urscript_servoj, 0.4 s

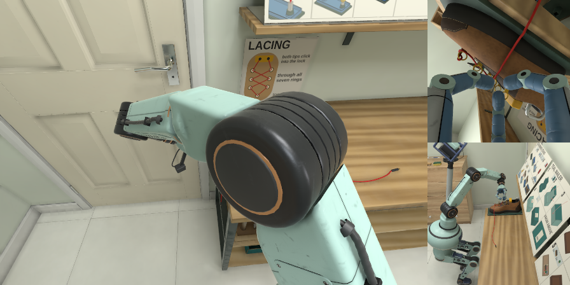R joints -40 28 81 -54 107 48, 451 132 913, 5 -89 -46, 100 4 2, 16, tips 0 -16 133, 14 8 132, -14 8 133. Torso joints 60. Base. Head -5 46. Camera 91 203 1305, 70 -6 -72, -8 -100 0
servoj([-0.7041, 0.4904, 1.4187, -0.9434, 1.8608, 0.8418])
rq_move(227)
set_thumb([0.000, -0.016, 0.133])
set_index([0.014, 0.008, 0.132])
set_middle([-0.014, 0.008, 0.133])
set_torso([0.060])
set_base([0.000, 0.000, 0.0000])
set_head([-0.0822, 0.7987])

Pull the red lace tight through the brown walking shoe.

servoj([-0.6719, 0.4676, 1.4799, -0.9423, 1.8110, 0.9115])
set_middle([-0.014, 0.008, 0.132])
set_head([-0.0847, 0.7988])
